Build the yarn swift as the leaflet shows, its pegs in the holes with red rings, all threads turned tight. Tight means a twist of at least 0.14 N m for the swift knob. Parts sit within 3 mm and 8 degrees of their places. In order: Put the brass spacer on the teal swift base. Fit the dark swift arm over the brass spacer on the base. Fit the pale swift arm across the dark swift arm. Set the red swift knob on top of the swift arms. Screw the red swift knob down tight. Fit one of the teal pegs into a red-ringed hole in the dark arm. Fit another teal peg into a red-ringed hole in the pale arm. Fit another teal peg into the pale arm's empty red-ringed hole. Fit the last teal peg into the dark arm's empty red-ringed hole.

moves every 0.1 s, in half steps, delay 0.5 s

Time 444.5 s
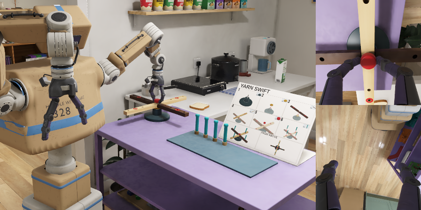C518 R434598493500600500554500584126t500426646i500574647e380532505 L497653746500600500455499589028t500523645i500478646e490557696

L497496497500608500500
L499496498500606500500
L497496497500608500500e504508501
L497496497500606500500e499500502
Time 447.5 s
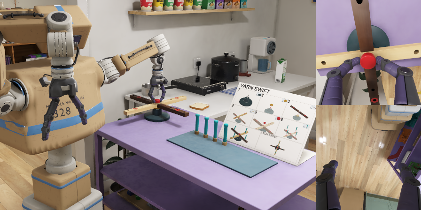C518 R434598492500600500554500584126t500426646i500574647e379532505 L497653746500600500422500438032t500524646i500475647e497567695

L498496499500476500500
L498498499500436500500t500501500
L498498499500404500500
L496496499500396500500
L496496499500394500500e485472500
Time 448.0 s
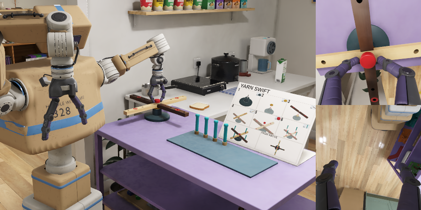C518 R434598493500600500554500584126t500426646i500574647e380532505 L497653746500600500422500438038t500527646i500473647e497567695

L496496499500394500500
L498496499500392500500
L498496499502392501500
L498496499502394501500t500501500
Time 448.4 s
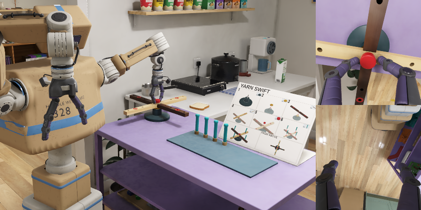C518 R434598493500600500554500584126t500426646i500574647e380532505 L497653746500600500471500404039t500528646i500473647e495564695

L498496499500392500500
L498498499500394500500e480478505
L496498499500392500500
L496496499502394501500e492490500
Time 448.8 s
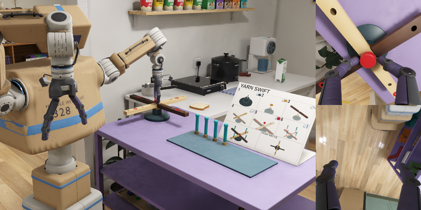C518 R434598493500600500554500584126t500426646i500574647e380532505 L497653746500600499538499407039t500528646i500472647e492559696

L498496499502394501500e499498498
L498496499500394500500e500500500
L498496499500394500500e502502501
L498496501500392500500e502502501
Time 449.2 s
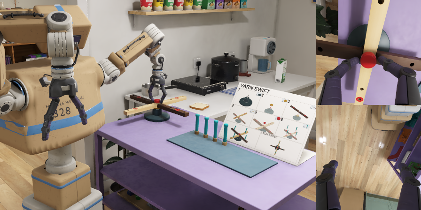C518 R434598493500600500554500584126t500426646i500574647e380532505 L497653746500600499593500462040t500529646i500472647e488555697

L498498499500392500500e500500500
L496498499500394500500e501500498
L496496499500394500500e501500498
L498496499500394500500e500500500
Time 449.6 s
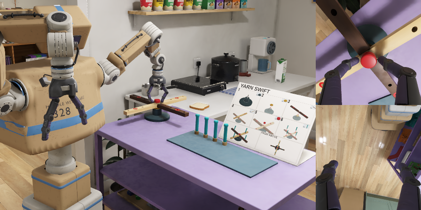C518 R434598493500600500554500584126t500426646i500574647e380532505 L497653746500600500588500547040t500529646i500472647e488554697

L498496499501392498500e502500499
L498498499500394500500e504504499
L496498499500392500500
L496498499500394500500e498500499
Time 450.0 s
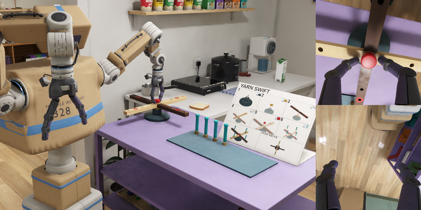C518 R434598492500600500554500584126t500426646i500574647e380532505 L497653746500600500529500596040t500529646i500472647e487554697

L498496499500394500500e505504497
L498496501500414500500
L498496499500456500500e502502501
hold
